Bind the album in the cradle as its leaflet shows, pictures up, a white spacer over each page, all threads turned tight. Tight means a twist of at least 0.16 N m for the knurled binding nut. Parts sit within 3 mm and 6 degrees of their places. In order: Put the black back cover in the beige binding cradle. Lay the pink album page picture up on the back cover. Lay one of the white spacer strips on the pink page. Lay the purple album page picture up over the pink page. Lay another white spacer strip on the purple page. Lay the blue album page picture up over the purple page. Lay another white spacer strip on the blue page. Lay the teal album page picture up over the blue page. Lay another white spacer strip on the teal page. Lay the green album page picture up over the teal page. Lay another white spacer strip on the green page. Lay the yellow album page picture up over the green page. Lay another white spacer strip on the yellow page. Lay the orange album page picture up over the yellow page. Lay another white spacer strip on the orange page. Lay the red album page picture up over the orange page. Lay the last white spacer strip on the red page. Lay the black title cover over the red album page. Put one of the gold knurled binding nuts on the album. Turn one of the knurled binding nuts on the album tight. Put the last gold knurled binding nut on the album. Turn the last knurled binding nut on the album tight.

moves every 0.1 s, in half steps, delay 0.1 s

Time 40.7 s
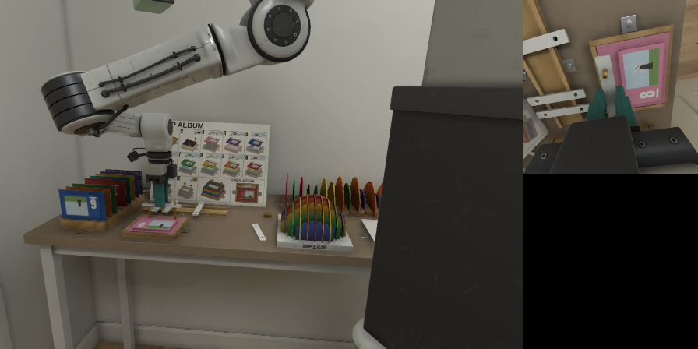C514 R429584477500600500494500400017e419506398

R500512500
R500510500
R502510500
R502512500
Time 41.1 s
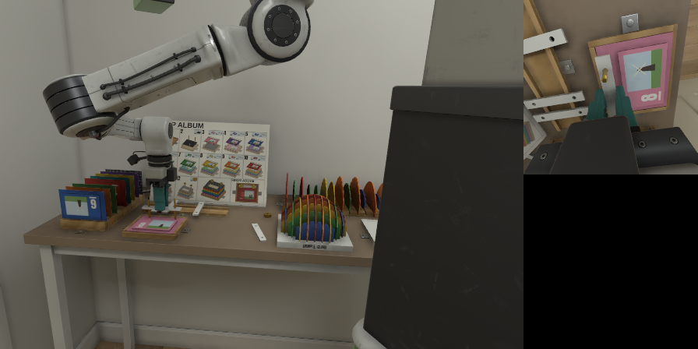C514 R429586477500600500494500400017e420507398

R500512500
R500510500
R500510500
R500512500
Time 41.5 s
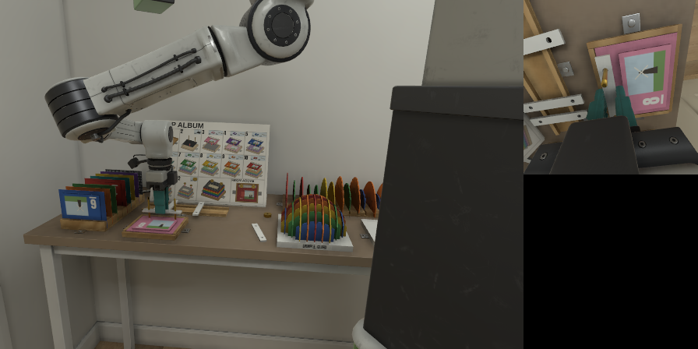C514 R429589477500600500493500400017e420509398

R500512500
R500512500
R500510500
R500508500
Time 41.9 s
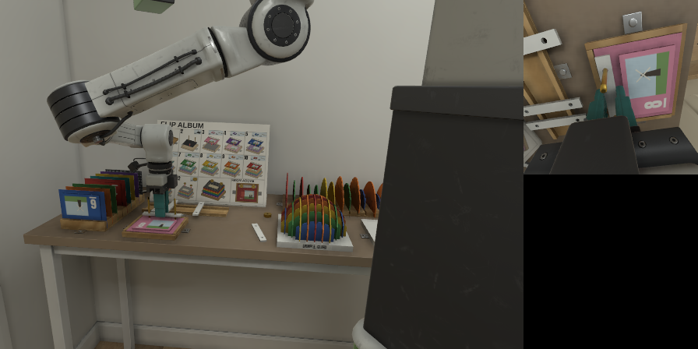C514 R429591477500600500493500400017e421510398

R502504500
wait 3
R500500500500500500510
R500500500500500500509
hold
